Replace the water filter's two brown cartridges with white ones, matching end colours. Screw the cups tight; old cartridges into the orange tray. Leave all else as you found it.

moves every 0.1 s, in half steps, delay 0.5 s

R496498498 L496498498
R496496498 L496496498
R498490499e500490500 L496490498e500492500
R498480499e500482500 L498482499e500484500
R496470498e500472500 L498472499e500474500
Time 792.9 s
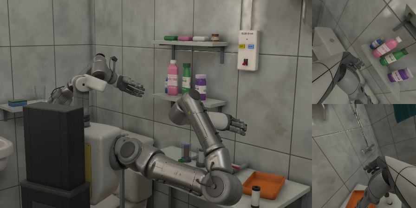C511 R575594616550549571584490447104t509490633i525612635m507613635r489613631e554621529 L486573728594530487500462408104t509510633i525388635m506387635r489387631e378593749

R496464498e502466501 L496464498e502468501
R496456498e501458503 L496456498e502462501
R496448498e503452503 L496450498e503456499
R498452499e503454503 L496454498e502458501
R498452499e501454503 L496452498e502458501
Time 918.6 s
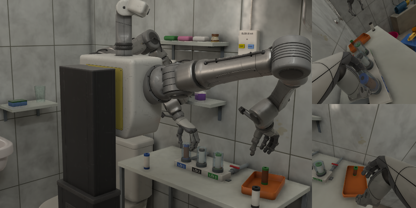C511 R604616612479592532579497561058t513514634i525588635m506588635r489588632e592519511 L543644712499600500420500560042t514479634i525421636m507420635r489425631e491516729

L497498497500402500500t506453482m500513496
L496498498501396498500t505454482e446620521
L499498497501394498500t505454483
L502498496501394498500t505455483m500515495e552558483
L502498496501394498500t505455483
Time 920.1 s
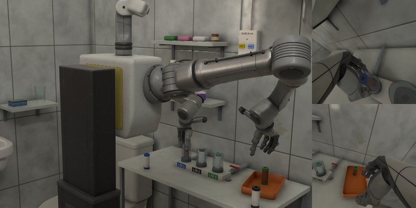C511 R604616612479592532579497561058t513514634i525588635m506588635r489588632e593519511 L543644712500600499515499401042t514479634i528422636m507421635r489428631e482562737

L500498500500500500500t505457484
Lt504463488i496524493m500513496
Lt501484497i498510498m500505499
Lt500501500i500499500m500500501
Lm500499500r500499500
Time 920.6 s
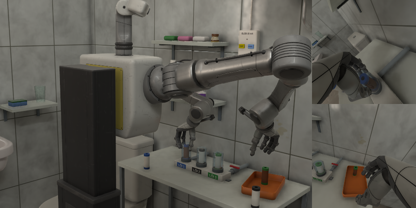C511 R604616612479592532579497561058t513514634i525588635m506588635r489588632e593519511 L543644712500600500556500417042t514479634i527421636m506421635r489428631e493557731

Lr500498500
L500498500500502500500t500500499i500500499m500499499
L500498500500504500500t500502500i500498500m500498500r500497500
L500498500501524498500t499506500i499495500m500494500r500493500
L498498499501550498500t499506500i498492500m501491500r500487500
L496498500500578500500t499504500i498495499m501491499
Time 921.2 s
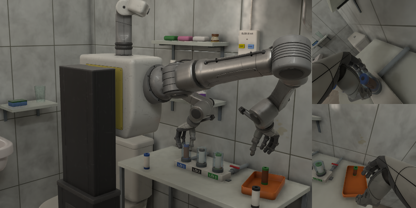C511 R604616612479592532579497561058t513514634i525588635m506588635r489588632e593519511 L543644712500600500556500417046t513481634i527419636m506419636r489428631e494557731

L496498500500600500500t500501500m500497499
L496498500500610500500t500499500i500501500m500502500
L496498500498612499500t500498500m500505500
L496498500498612499500
L496498500498612499500
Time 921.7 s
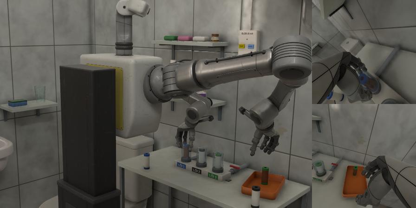C511 R604616612479592532579497561058t513514634i525588635m506588635r489588632e593519511 L543644712500600500525500403060t512487634i525412636m507410636r489415631e492552733

L498498499500614500500
L497498501499614497500e459442511
L496498500498612499500e475442503
L496498500498610499500e507440488
L499496502496596498500
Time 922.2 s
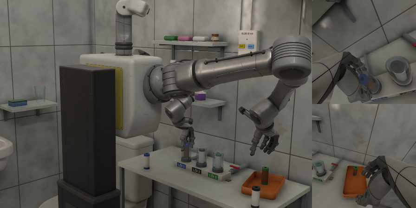C511 R604616612479592532579497561058t513514634i525588635m506588635r489588632e593519511 L543644712499600500431500428056t513485634i525413636m507413635r489413631e478538741

L500494504496578498500
L500496504498548499500
hold
L496498500500502500500
hold
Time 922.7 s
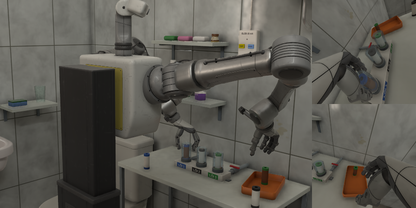C511 R604616612479592532579497561058t513514634i525588635m506588635r489588632e592519511 L543645711500600500402500519056t513485634i525413636m507413635r489413631e476522739

L497498501t500499500i499501500m500501500r500501500
Lt501496500i499505500m500504500r500505500
Lt501492500i500508500m500508500r500508500
Lt502490500i500510500m500510500
L497500501500498500500t500497500i500501500m499500500
